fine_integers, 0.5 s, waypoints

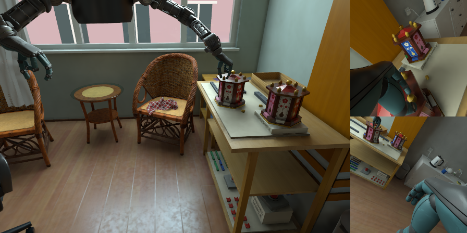R 571 -339 1145, 0 0 -100, 50 87 0, 63, tips 15 8 124, 23 86 125, 6 86 126, -10 40 66. L 430 596 983, 0 0 -100, -77 -64 0, 11, tips 15 -28 124, 15 -64 126, 7 -44 68, -10 -41 59. Base. Camera 1456 -206 1375, -80 37 -47, 42 91 0
57133,-33870,114512,-8093,-30349,-15,6289,1519,800,12408,2337,8561,12546,598,8616,12552,-995,3986,6591,43046,59606,98265,28431,-13313,-44,1077,1499,-2850,12434,1505,-6436,12563,690,-4418,6765,-995,-4084,5925,0,0,0

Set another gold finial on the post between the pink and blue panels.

57147,-33866,114498,-8087,-30345,-15,6289,1519,800,12408,2337,8561,12546,598,8616,12553,-995,3986,6591,44331,59458,102015,28430,-13307,-56,1385,1505,-2582,12435,1533,-6725,12558,606,-4356,7372,-991,-3993,6587,0,1,0
